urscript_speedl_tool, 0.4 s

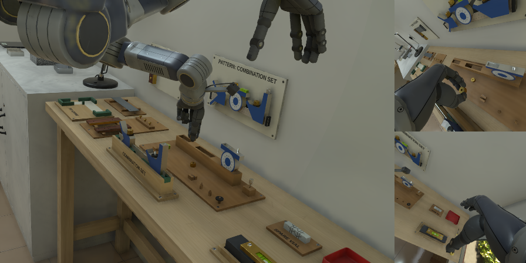R 151 93 679, 0 100 0, 83 0 56, 96, tips 15 -12 123, 21 106 124, 4 106 125, -13 107 122, -28 104 102. L 37 402 1059, 1 100 0, -2 0 -100, 10, tips 15 -34 124, 24 -58 125, 6 -59 125, -10 -41 57, -21 -41 52. Base. Camera 534, 4 34 94, 99 -12 0

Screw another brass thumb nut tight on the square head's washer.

speedl(in_tool([0.000, 0.000, 0.000, 0.00, 0.00, 0.00]), a=5) # right
rq_move(0) # right
set_thumb([0.000, 0.000, 0.000]) # right
set_index([0.000, 0.000, 0.000]) # right
set_middle([0.000, 0.000, 0.000]) # right
set_ring([0.000, 0.000, 0.000]) # right
set_little([0.000, 0.000, 0.000]) # right
speedl(in_tool([-0.172, 0.107, -0.009, 0.01, 0.00, 0.45]), a=5) # left
rq_move(255) # left
set_thumb([0.000, 0.000, 0.000]) # left
set_index([0.000, 0.000, 0.000]) # left
set_middle([0.000, 0.000, 0.000]) # left
set_ring([-0.003, -0.002, -0.002]) # left
set_little([0.000, 0.000, 0.000]) # left
set_base([0.000, 0.000, 0.000])
